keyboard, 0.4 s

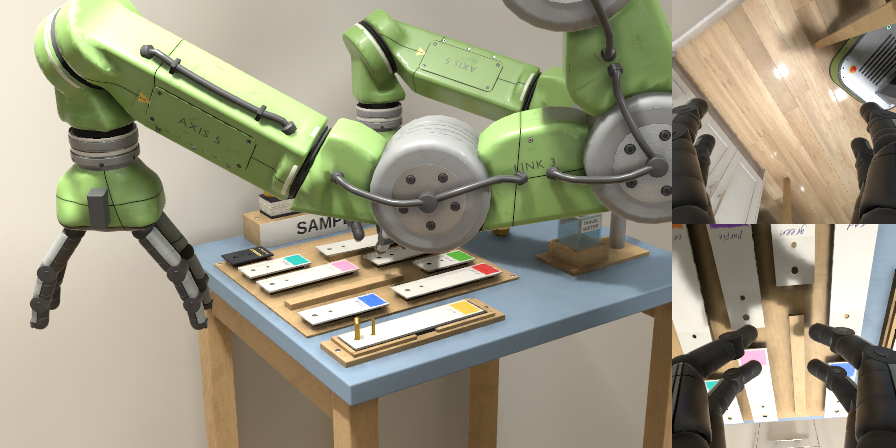R 49 461 1237, 1 100 -1, 46 -2 -89, 44, tips 18 -30 147, 18 30 146, -18 30 147, -18 -30 147. L -212 381 845, -2 100 8, 100 2 -2, 126, tips 18 74 147, 18 -74 147, -18 -74 147, -18 74 147. Base. Camera 1368, -1 34 94, 100 3 0

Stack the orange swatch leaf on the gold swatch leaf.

R> a10 f6 w90 e1
